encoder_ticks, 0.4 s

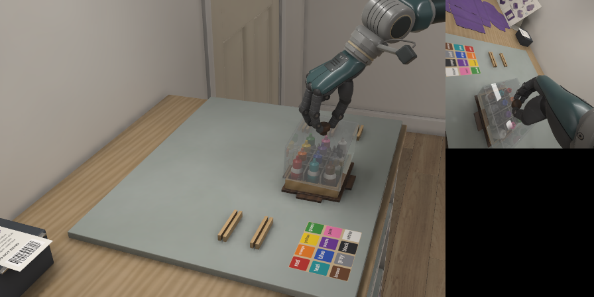R joints 71 85 -70 135 76 -55 13, 419 -207 144, 9 -5 -99, 77 63 3, 15, tips 15 32 124, 24 61 125, 6 61 125, -10 43 56, -22 42 51. Torso joints 635. Base. Camera 222 691 596, 37 -79 -48, -92 -40 -5
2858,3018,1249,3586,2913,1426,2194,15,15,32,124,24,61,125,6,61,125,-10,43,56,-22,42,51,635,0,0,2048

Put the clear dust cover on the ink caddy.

2848,3014,1244,3540,2981,1444,2144,0,16,47,119,22,53,123,6,54,122,-11,43,56,-21,41,51,635,0,0,2048
